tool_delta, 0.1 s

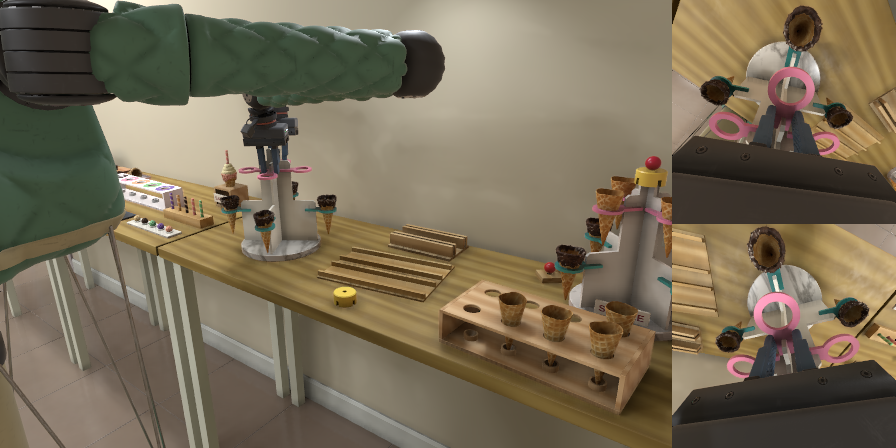R -190 315 1349, 2 99 14, -99 0 14, 24. L -177 314 1438, -2 99 -13, 99 0 -14, 24. Base. Camera 555, -1 33 94, 100 4 0

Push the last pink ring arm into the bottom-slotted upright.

R495500501500498500476 L495500501500497500476 B500500500
